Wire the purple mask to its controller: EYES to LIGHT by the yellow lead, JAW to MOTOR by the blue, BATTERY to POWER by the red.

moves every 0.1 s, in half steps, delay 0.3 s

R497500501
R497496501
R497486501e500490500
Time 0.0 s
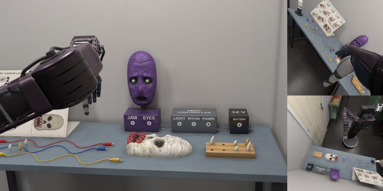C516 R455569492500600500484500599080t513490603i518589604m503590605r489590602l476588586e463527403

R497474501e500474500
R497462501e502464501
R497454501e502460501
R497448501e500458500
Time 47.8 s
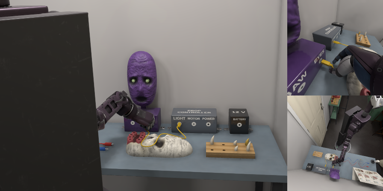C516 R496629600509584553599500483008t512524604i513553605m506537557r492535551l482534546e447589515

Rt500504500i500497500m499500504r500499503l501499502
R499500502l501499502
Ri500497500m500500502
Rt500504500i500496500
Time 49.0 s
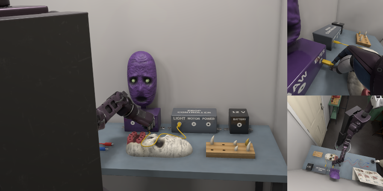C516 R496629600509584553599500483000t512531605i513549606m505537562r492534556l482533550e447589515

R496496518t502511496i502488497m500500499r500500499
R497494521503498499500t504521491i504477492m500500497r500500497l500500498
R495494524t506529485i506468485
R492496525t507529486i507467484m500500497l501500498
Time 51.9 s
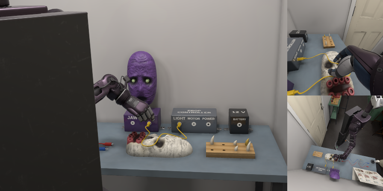C516 R497610571539584538570500428014t513520604i513558605m505537562r492534556l482533550e423586518

R508504418498560499500e481464551
R511504412500560500500e490462553
R511504406500558500500e498460556
R511504410498552499500e506462554
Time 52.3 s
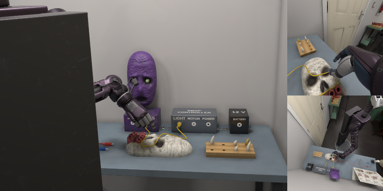C516 R499610554551584519535500406014t513520604i513558605m505537562r492534556l482533550e416580525

R509504425498538499500e510472540
R506502445498524499500e509480528
R502502468500512500500e506486520
R501500485500506500500e505490513
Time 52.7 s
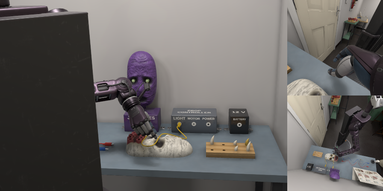C516 R502611536555584499498500400014t513520604i513558605m505537562r492534556l482533550e414572535

R499500493
R499500497
hold
hold
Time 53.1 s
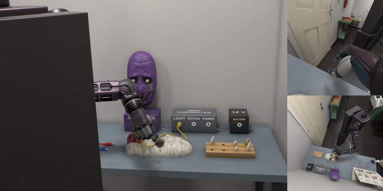C516 R503612530554584494490500401014t513520604i513558605m505537562r492534556l482533550e415569540

B503501501
B512503505
B525507510
B537511514
B546513518
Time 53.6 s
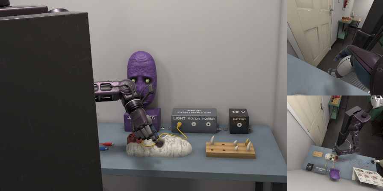C516 R503612530554584494490500401014t513520604i513558605m505537562r492534556l482533550e415569540

B553515521
B558517523
B559517523
B556516522
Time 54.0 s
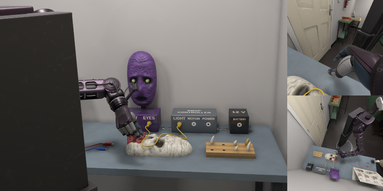C516 R486612541554584497494500400014t513520604i513558605m505537562r492534556l482533550e398569548

B550515520
B542513517
B532509512
B520505507
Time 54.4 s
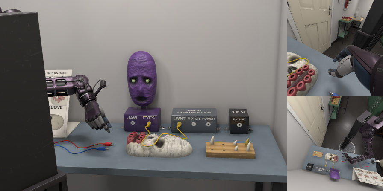C516 R457612560555584500501500400014t513520604i513558605m505537562r492534556l482533550e369569560

B508502503
hold
hold
hold
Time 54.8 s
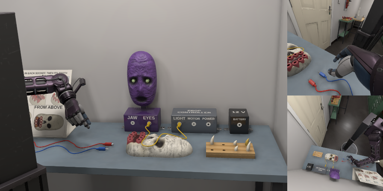C516 R439612569555584502505500400014t513520604i513558605m505537562r492534556l482533550e352569566

hold
hold
hold
hold
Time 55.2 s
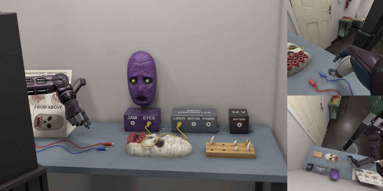C516 R440612569555584503505500400014t513520604i513558605m505537562r492534556l482533550e351569566

R502526496e505494509
R502552496e509490518
R501564498e513496515
R501560498e516508503
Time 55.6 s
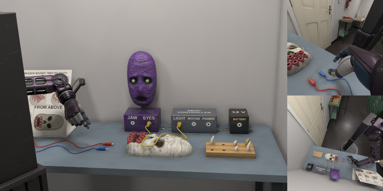C516 R439612569555584503505500400014t513520604i513558605m505537562r492534556l482533550e352569566

R499538497
hold
hold
hold
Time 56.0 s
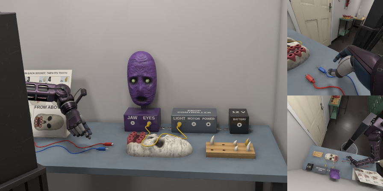C516 R440625569555584502505500400014t513520604i513558605m505537562r492534556l482533550e354569567

hold
R513504502
R528512502
R540522504500502500500
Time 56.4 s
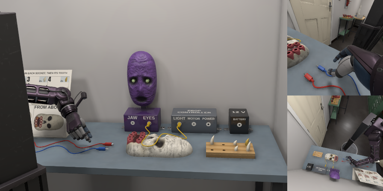C516 R440626569555584503505500400014t513520604i513558605m505537562r492534556l482533550e354569567

R542528504
R530532501
R516530499
R505526498
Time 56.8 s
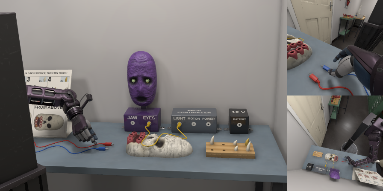C516 R446629569555584502504500400014t513520604i513558605m505537562r492534556l482533550e360572568

R502522496
R501516498
R500508500
R498502499
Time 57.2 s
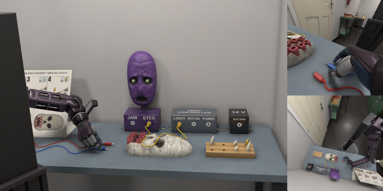C516 R450636570555584502504500400014t513520604i513558605m505537562r492534556l482533550e367575567

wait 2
Rt499504500i500496500
hold
Rt499504500i500495500
Rt499504500i500495500
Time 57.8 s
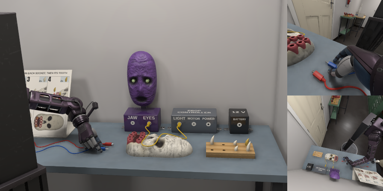C516 R450637570555584502504500400014t513520604i513558605m505537562r492534556l482533550e367576567

Rt499504500i500495500
Rt500504500i501495500
Rt500505500i501495500
Rt499505500i500495500
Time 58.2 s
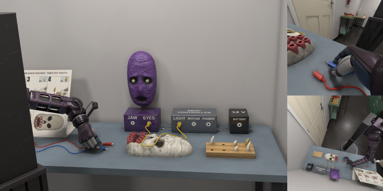C516 R450637570555584502504500400008t513524605i513553605m505537562r492534556l482533550e367576567

Rt499503499i500497499
Rt500507497i501493497m500499499r500500498l500500499
Rt500510496i502491496m500500497l501500498
Rt500507498i501494498r500500497
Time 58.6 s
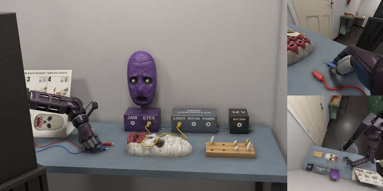C516 R449637570555584502504500400003t513527605i513549606m505537562r492534556l482533550e367576567

Rt499505499i500496499m500500497l501500498
Rm500500497r500500498l500500498
Ri501495499
Rm500500499r500501499l500501499
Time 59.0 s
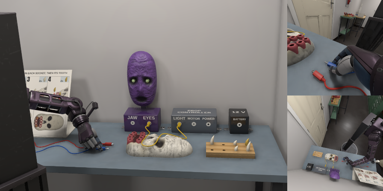C516 R450637570555584502504500400002t514528604i514548605m505537560r492534554l482533548e367576567

R502490496
R506472496
R514456493500490500500
R520444490500470500500
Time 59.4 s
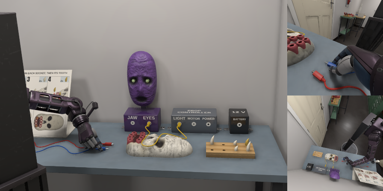C516 R450637570555584502504500400003t513527605i513549606m505537557r492534552l482533546e367576567

R524444487500456500500t502505499
R527452486500450500500e473502483
R532462484500448500500e483512474
R534468485501448498500e496526461
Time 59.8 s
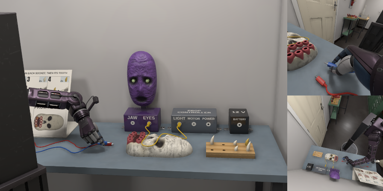C516 R452629569554584507513500401003t512527604i514549606m505537557r492534551l482534546e364574567

R535472483501450498500
R535474483500450500500
R534476485500448500500
R535476486501448498500
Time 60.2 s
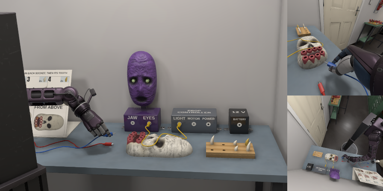C516 R459621567547584526548501412003t514527605i514549606m505537557r492534551l482534546e360577561

R538476485501448498500t500507498i501493497r499501499
R542476482500448500500m500500499l500500499
R541476484499454502500t500508497i501492497m500500498r500501498e573528426
R535478488500464500500t501509497i501491497l500500498e561514456
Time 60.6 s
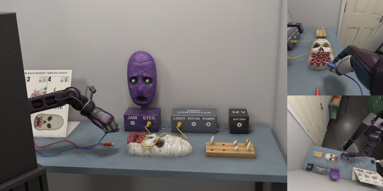C516 R467615564533584543579500439003t514527605i514549606m505537557r492534551l482534546e369589541

R524482491502476501500t501508498i501492498m500500498r500501498
R514488493502486501500t501505499i501495499m500500499r500500499l500501499
Rm500500501l500500501
R501498498r500499501
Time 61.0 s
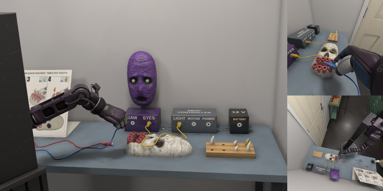C516 R475610561519584551594500465002t513528604i513548605m506537555r492535549l482534545e382593529

Rt500505499m500500502
hold
hold
hold
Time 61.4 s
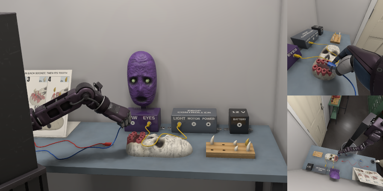C516 R476609561517584552595501469003t514527605i514549606m506537556r492535549l482534545e383593528

B497498499
B489493497
B477486493
B466479489
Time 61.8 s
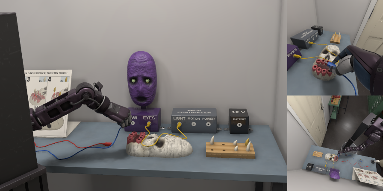C516 R476609561517584552595501468003t514527605i514549606m506537557r492535550l482534545e383593528

B457474486
B451471484
B449469484
B449469484
